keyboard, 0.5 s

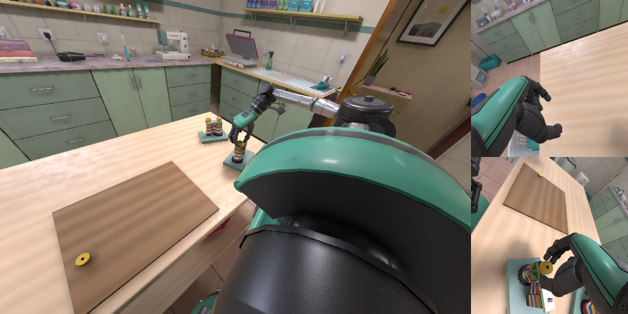R 67 370 557, -1 100 0, -88 -1 -47, 29, tips 15 25 124, 24 69 126, 7 69 125, -10 41 62, -22 40 55. L -575 294 -112, 12 97 22, 87 0 -49, 31, tips 15 -15 124, 15 -79 125, 6 -44 74, -10 -40 66, -21 -39 60. Base. Head -61 36. Camera 1294, 8 63 77, 99 -12 0

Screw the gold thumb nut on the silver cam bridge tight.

R> a1 r1 q31 x6 thumb 0 3 0 index 0 -2 0 middle 0 0 1 ring 0 0 3 little 1 -1 4
